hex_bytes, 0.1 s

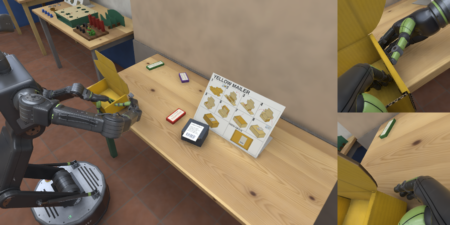R -279 953 1092, -80 32 51, 59 25 77, 96, tips 22 -17 122, 21 106 124, 4 106 125, -12 107 121, -27 103 103. L -375 980 1040, 25 94 -23, -82 8 -57, 94, tips 15 8 124, 18 -101 126, 4 -101 126, -13 -101 122, -28 -100 104. Base. Camera 1808, 0 69 72, 100 0 0

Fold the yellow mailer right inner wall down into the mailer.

8008008008008008000F07EA80D8028008008008008008008008008008008008007F58047FB80080080001080080080080D7FF7F980080080080E7FE7FF800800800800800800
